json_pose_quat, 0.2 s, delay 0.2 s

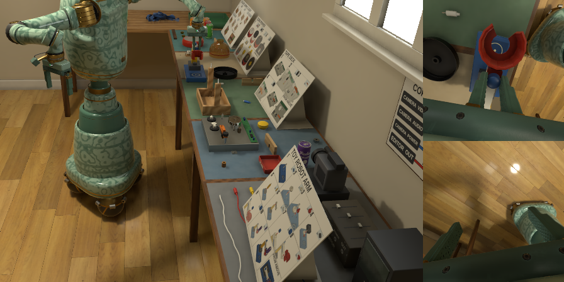R 127 -638 248, 1 1 -100, -94 35 0, 110. L 500 241 195, -1 4 -100, -95 -31 -1, 21. Base. Camera 1015 -2149 982, -14 86 -50, 98 19 6
{"right": {"position": [0.127, -0.638, 0.248], "rotation": [0.004, -0.571, 0.821, 0.001], "gripper": 0.110}, "left": {"position": [0.500, 0.241, 0.195], "rotation": [0.015, -0.809, 0.588, 0.014], "gripper": 0.021}, "base": [0.000, 0.000, 0.000]}

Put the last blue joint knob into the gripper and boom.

{"left": {"position": [0.499, 0.241, 0.191], "gripper": 0.012}}
